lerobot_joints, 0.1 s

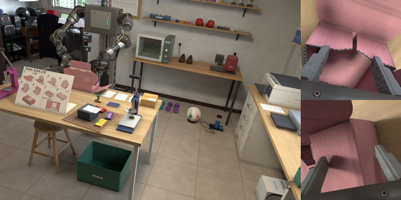R joints 37 27 -71 79 -24 -22 113, 559 -82 86, 44 52 -73, -5 -80 -60, 76. L joints 66 18 -105 62 -49 1 45, 555 142 82, 0 -27 -96, 100 2 0, 69. Torso joints 908. Base. Camera 2467 927 914, -90 -12 -42, -19 97 13
{"right_j1.pos": 37.5, "right_j2.pos": 27.0, "right_j3.pos": -70.9, "right_j4.pos": 79.4, "right_j5.pos": -23.8, "right_j6.pos": -21.6, "right_j7.pos": 112.8, "right_grip.pos": 69, "left_j1.pos": 66.1, "left_j2.pos": 18.2, "left_j3.pos": -104.7, "left_j4.pos": 62.2, "left_j5.pos": -49.0, "left_j6.pos": 1.1, "left_j7.pos": 44.7, "left_grip.pos": 62, "t1.pos": 908.2, "forward.pos": 0.0, "left.pos": 0.0, "turn_left.pos": 0.0}

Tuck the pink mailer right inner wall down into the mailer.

{"right_j1.pos": 37.7, "right_j2.pos": 26.6, "right_j3.pos": -70.9, "right_j4.pos": 78.7, "right_j5.pos": -24.0, "right_j6.pos": -21.4, "right_j7.pos": 112.8, "right_grip.pos": 69, "left_j1.pos": 65.3, "left_j2.pos": 17.9, "left_j3.pos": -105.1, "left_j4.pos": 61.3, "left_j5.pos": -48.1, "left_j6.pos": 0.7, "left_j7.pos": 44.2, "left_grip.pos": 63, "t1.pos": 907.4, "forward.pos": 0.0, "left.pos": 0.0, "turn_left.pos": 0.0}
